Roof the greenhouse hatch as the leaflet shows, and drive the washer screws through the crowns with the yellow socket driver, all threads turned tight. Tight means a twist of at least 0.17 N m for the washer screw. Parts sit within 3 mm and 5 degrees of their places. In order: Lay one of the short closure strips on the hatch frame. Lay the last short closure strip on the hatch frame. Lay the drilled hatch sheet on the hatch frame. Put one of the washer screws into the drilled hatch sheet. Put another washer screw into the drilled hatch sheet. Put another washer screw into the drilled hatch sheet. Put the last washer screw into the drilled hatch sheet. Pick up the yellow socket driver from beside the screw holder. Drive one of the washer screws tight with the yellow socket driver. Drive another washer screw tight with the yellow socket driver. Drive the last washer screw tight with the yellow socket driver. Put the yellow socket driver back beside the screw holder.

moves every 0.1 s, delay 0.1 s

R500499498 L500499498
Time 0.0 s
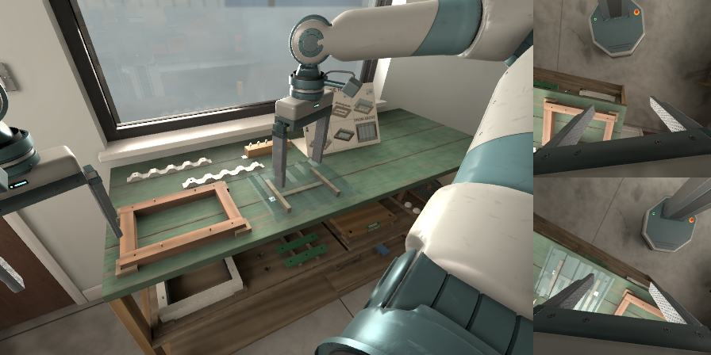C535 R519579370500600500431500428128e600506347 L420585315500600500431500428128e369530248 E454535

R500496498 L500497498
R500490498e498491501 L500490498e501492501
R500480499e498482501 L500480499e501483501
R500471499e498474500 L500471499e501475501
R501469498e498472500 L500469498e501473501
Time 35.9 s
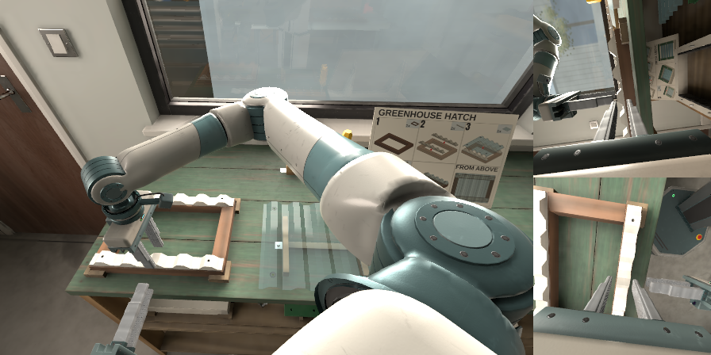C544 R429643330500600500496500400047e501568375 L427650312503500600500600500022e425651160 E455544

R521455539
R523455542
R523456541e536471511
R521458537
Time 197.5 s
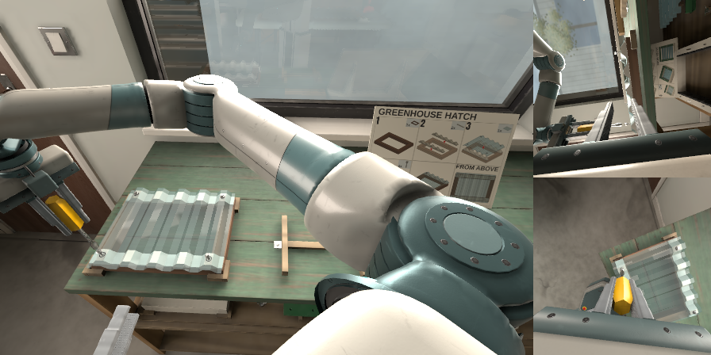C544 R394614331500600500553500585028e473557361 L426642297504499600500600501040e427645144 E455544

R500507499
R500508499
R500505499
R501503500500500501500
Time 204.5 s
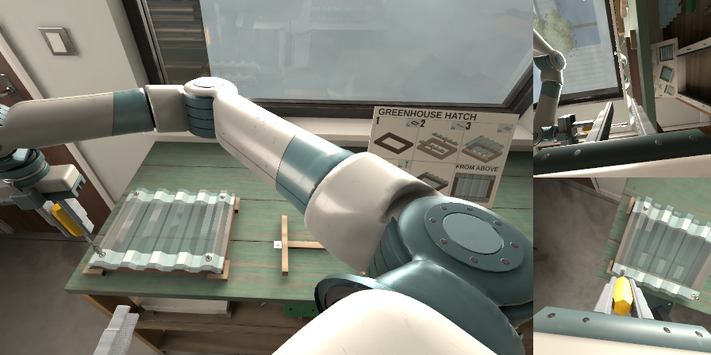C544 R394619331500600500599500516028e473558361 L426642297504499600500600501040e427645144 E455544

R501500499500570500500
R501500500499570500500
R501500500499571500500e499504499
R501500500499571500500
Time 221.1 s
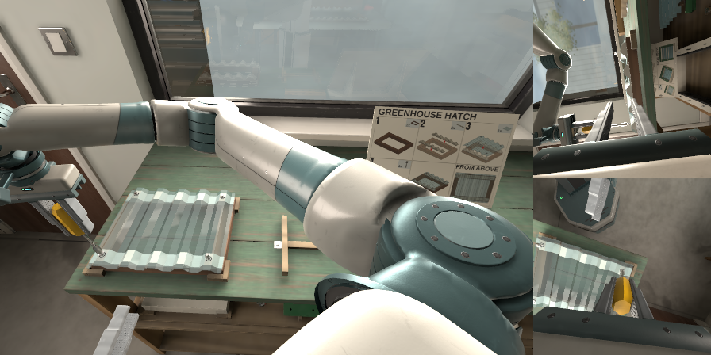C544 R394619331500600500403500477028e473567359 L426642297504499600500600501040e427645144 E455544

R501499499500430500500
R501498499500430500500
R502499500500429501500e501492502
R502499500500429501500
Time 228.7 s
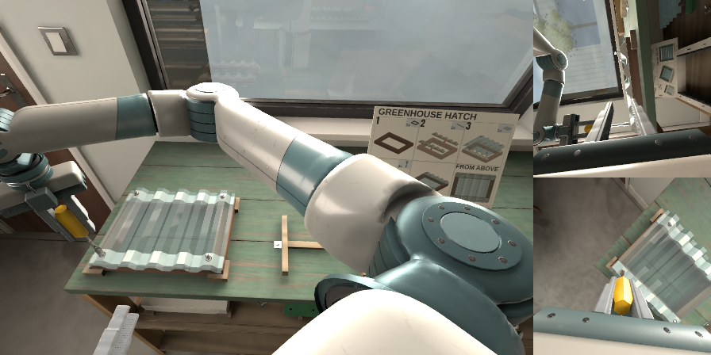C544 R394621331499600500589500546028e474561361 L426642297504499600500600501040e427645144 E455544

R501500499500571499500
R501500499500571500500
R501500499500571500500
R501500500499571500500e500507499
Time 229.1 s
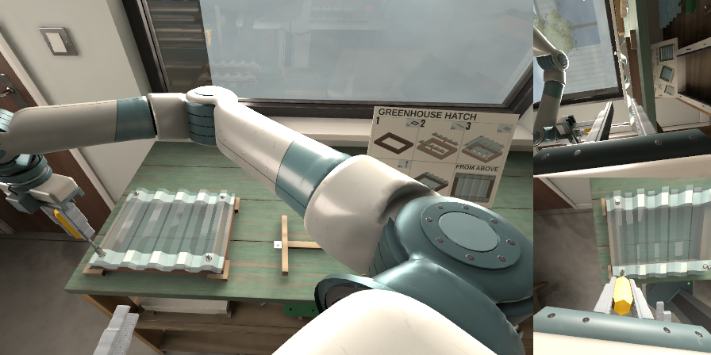C544 R394621331500600500594500465028e473562360 L426642297504499600500600501040e427645145 E455544

R501500500499571500500
R501500500499571500500
R501500500500571500500
R501500500500571500500e498504498
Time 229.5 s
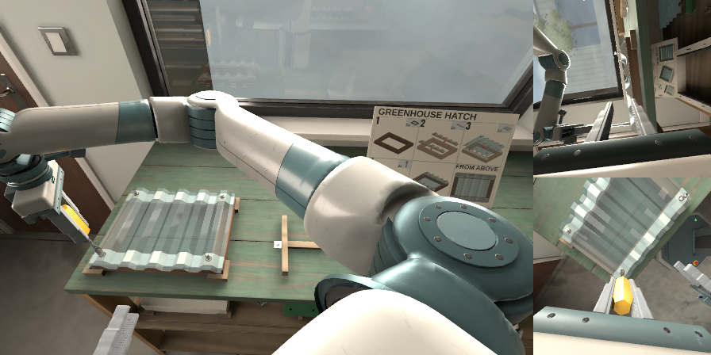C544 R394621331500600500537500407028e473564360 L426642297504499600500600501040e427645145 E455544

R501500500500571500500
R502500500499571500500
R502500500499571500500
R502500500500571500500
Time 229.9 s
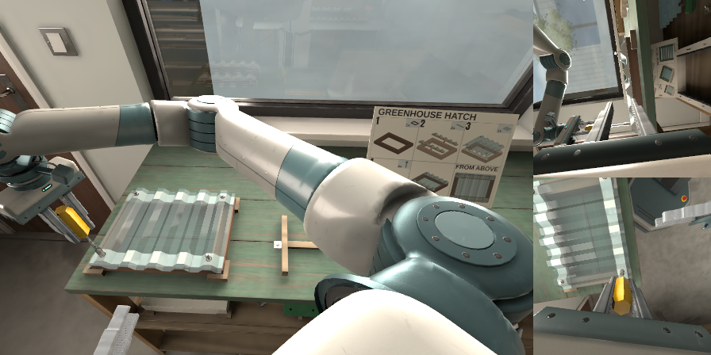C544 R394622331500600500455500411028e473566360 L426642297504499600500600501040e427645145 E455544

R502500500500571500500
R502499500500565500500e499507498
R501495500499539500500e499497500
R501492500500507500500e500483503
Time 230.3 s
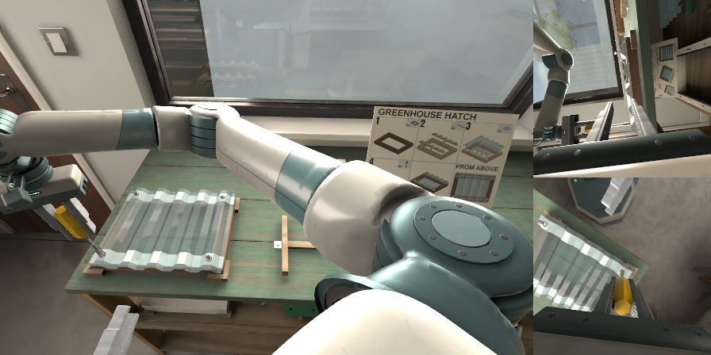C544 R394622331500600500405500470028e473570359 L426642297504499600500600501040e427645145 E455544

R501491500500472500500e499479503
R501492499500448500500e499481502
R502497499500435500500
R501498500500430500500
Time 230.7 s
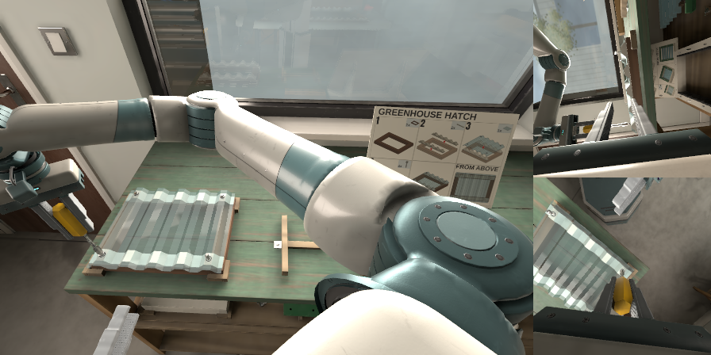C544 R394620331500600500419500442028e473564360 L426642297504499600500600501040e427645145 E455544

R501499500500430500500
R501499500500429500500
R502499499500429501500e500494501
R502499499500429501500
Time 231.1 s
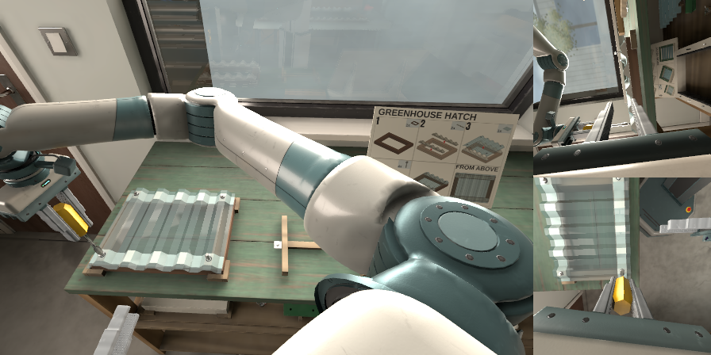C544 R394620331500600500488500401028e473563360 L426642297504499600500600501040e427645144 E455544

R502498499500429501500
R501498500501430501500
R501499500501429500500
R501499500501429500500e500495500
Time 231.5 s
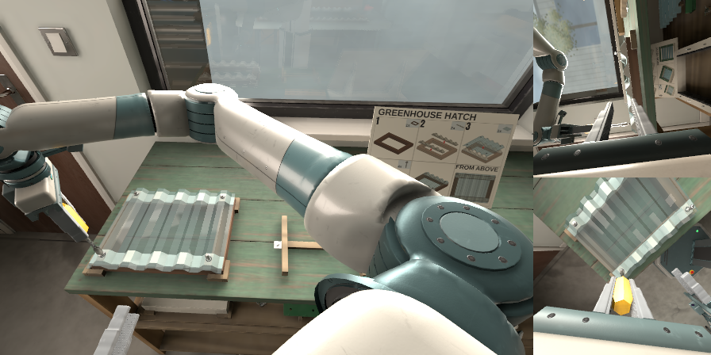C544 R394620331500600500566500425028e473561361 L426642297504499600500600501040e427645144 E455544

R502499499500429500500
R502498500500429501500
R502498500500429501500
R502498500500429501500e500494501
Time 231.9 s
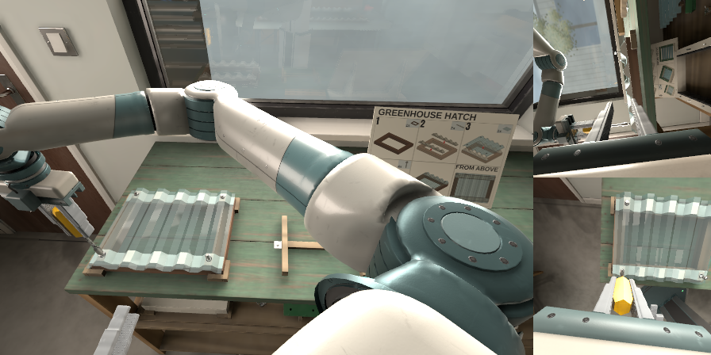C544 R394620331500600500600500499028e473560361 L426642297504499600500600501040e427645144 E455544

R501499500500430500500
R501499500500430500500
R501499500500429500500
R502499500500433501500
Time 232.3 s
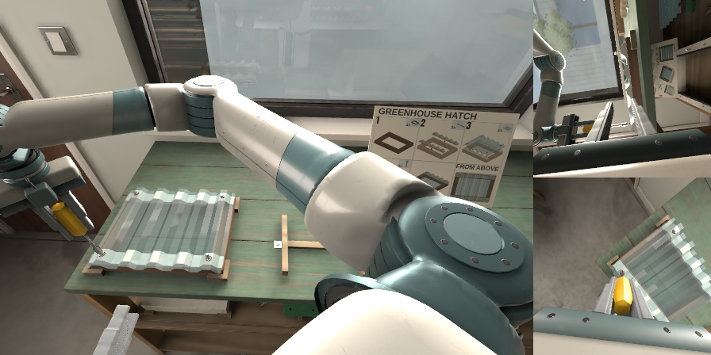C544 R394619331500600500575500566028e474557361 L426642297504499600500600500040e427645144 E455544

R502503500500452501500
R502506500
R501506500500492500500
hold
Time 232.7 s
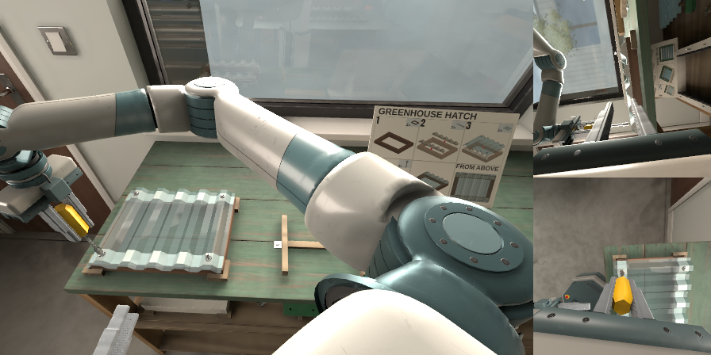C544 R394621331499600500523500597028e474558361 L426642297504499600500600501040e427645144 E455544

hold
hold
R501499499500523500500e499499499
R501500499500546500500
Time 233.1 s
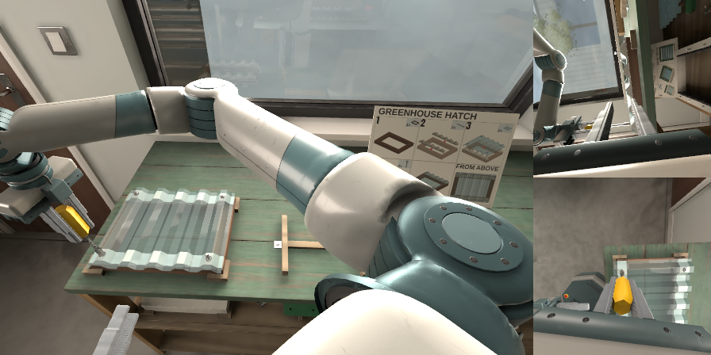C544 R394621331500600500522500598028e474559361 L426642297504499600500600501040e428645145 E455544

R501500499500564500500
R501500499500569500500e499502499
R501500500499570500500
R501500500499571500500
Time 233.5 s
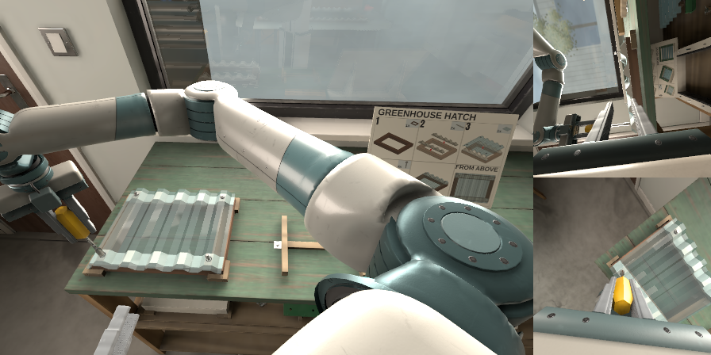C544 R394622331500600500581500559028e474560361 L426642297504499600500600501040e427645145 E455544

R501500500499571500500
R501500499500570500500
R501500499500567500500e500505499
R501500499500562500500
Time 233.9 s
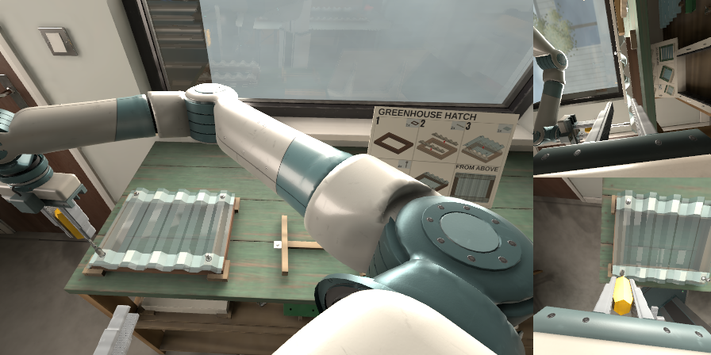C544 R394622331500600500598500480028e473561361 L426642297504499600500600501040e427645144 E455544

R501500500499549500500
R501500500499537500500
R501499500499528500500
R501499500500524500500
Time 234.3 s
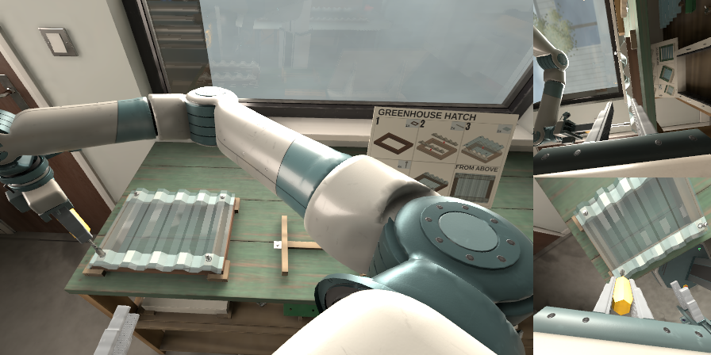C544 R394622331500600500572500430028e473562361 L426643297504499600500600501040e427645144 E455544

R502499499500523500500
R502499499500523500500e500500500
R502499500500524500500
R501499500499524500500
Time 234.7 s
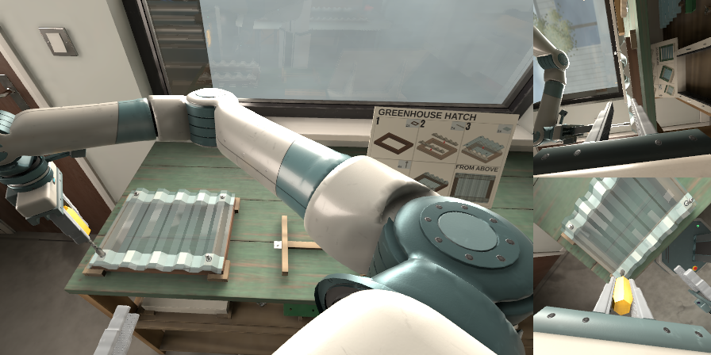C544 R394622331500600500549501413028e473563360 L426642297504499600500600501040e427645144 E455544

R501499500499523500500
R501499500500523500500
R501499499500524500500
R501499500500524500500
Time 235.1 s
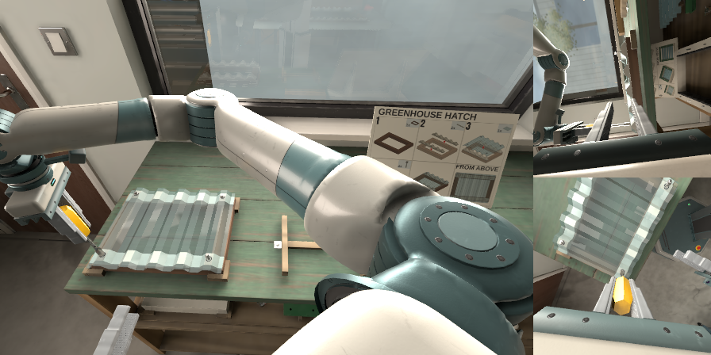C544 R394622331500600500524500403028e473563360 L426642297504499600500600501040e427645144 E455544

R501499500500493500500
hold
hold
hold
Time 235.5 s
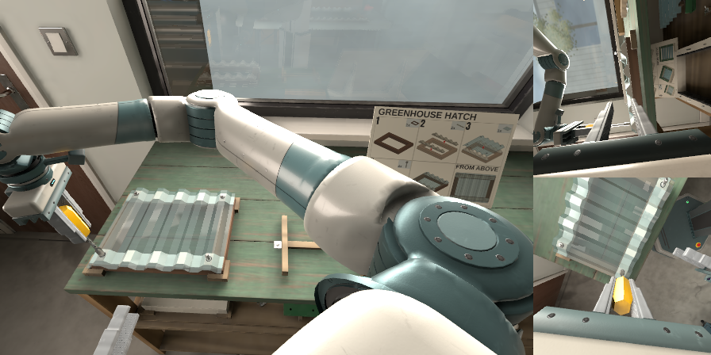C544 R394622331500600500524500403028e473564360 L426642297504499600500600501040e427645145 E455544

hold
R502490500
R503481500500499500500
R507474500500492500500
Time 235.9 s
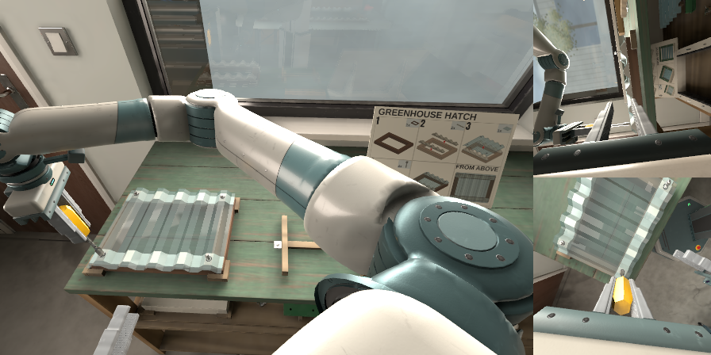C544 R394622331500600500527500404028e473563360 L426642297504499600500600501040e427645144 E455544

R515474499500482500500
R530478499500468500500
R546483498500456500500e532490523
R559488498500446500500
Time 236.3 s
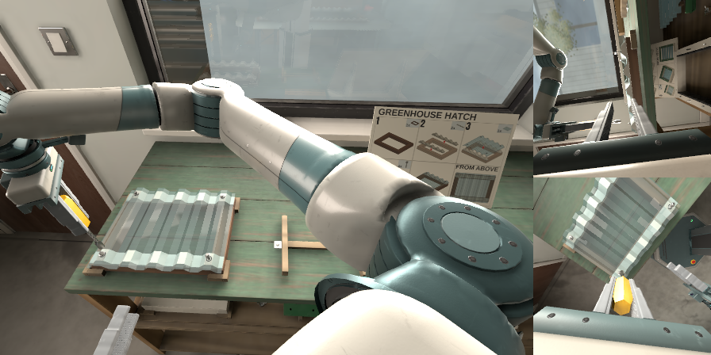C544 R400613331500600500550500413028e476559363 L426642297504499600500600501040e427645145 E455544

R566491498500441500500
R569494497500439499500
R569496497500438499500e549498523
R570496497500438499500e552486522
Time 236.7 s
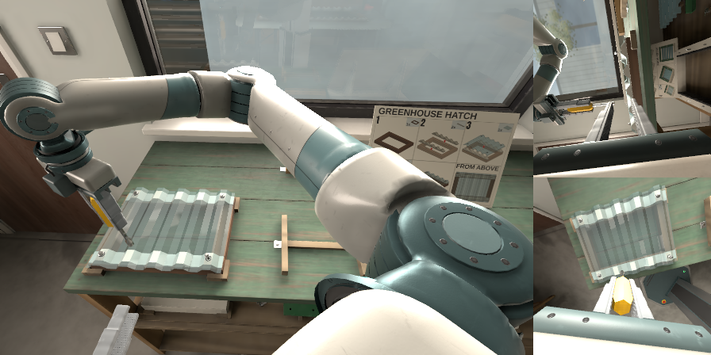C544 R421610330499600501593502464028e491557372 L426642297504499600500600501040e427645144 E455544

R570496497500438499500e554484520
R570497497500438499500
R569498497500439499500
R564502497500443499500
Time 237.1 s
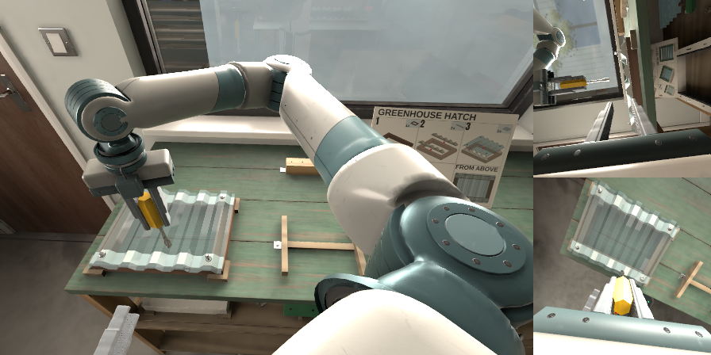C544 R444610329498600501593501536028e509554379 L426643297504499600500600501040e427645144 E455544

R556507497500450499500
R539512498500462499500
R523515498500474499500
R510511499500486499500
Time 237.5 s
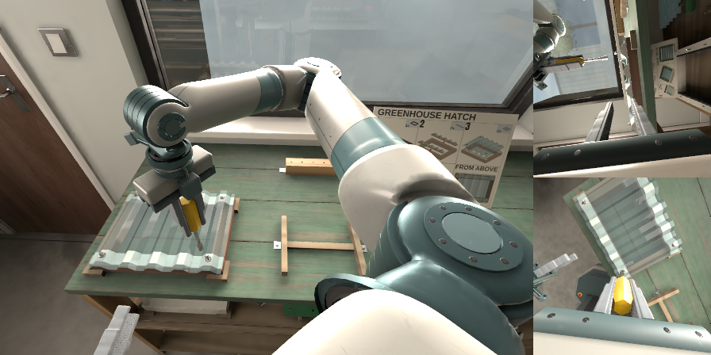C544 R461612329499600500560501580028e525557383 L426643297504500600500600500040e426645144 E455544

hold
hold
hold
hold
hold
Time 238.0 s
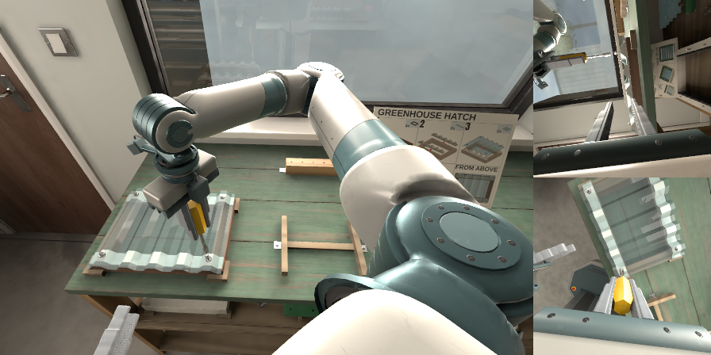C544 R463615329499600500553500585028e527559383 L426643297504500600500600500040e427645144 E455544

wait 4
R501499499500499500500
R500499499
hold
hold
R500503497
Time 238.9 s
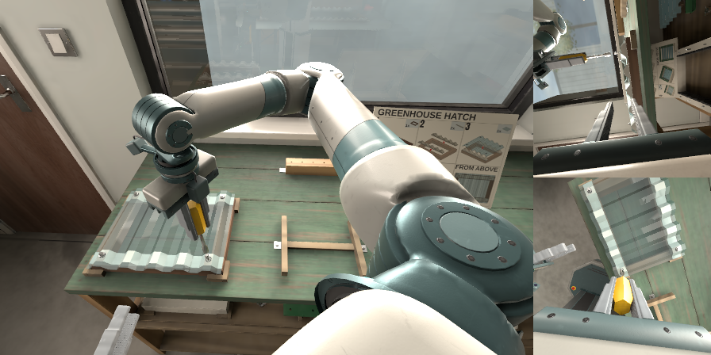C544 R463615329500600500553500585028e527559383 L426643297504500600500600500040e427645144 E455544

R501507497
R501508497
R501506498
R500504499
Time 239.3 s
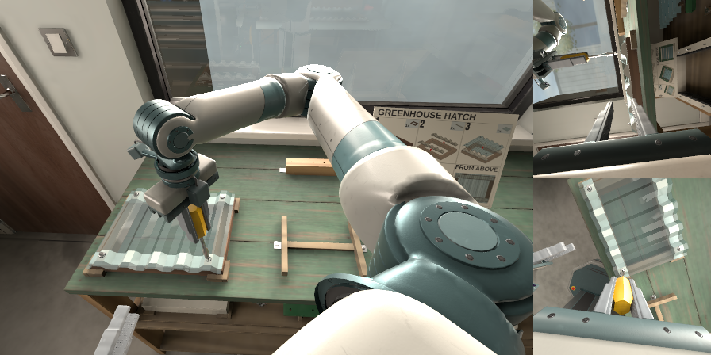C544 R463617328500600500553500585028e527560383 L426643297504500600500600500040e427645144 E455544

R500504499
R500504499
R501505499
hold
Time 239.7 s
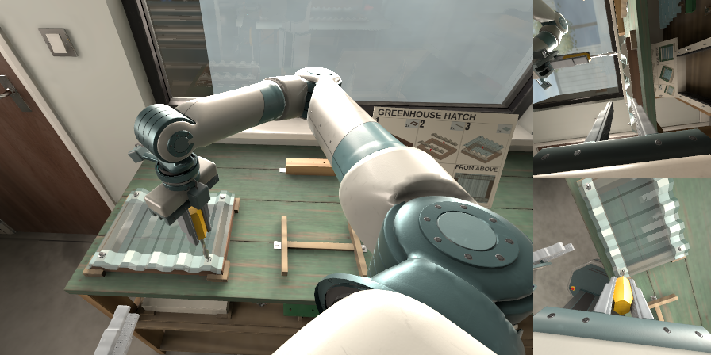C544 R462618328500600500553500585028e527561382 L426643297504499600500600500040e427645144 E455544

hold
hold
R500504499500523500500
R500504499500546500500
R500504499500564500500
